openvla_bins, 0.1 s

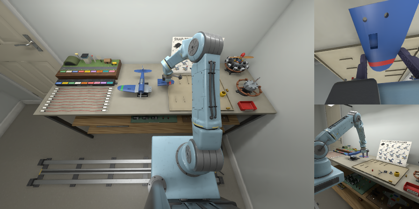R 88 -166 858, 7 53 85, -6 -85 53, 66. Base. Camera 722, 0 -53 -85

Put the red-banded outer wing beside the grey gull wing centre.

115 136 119 128 129 125 200 128 128 128
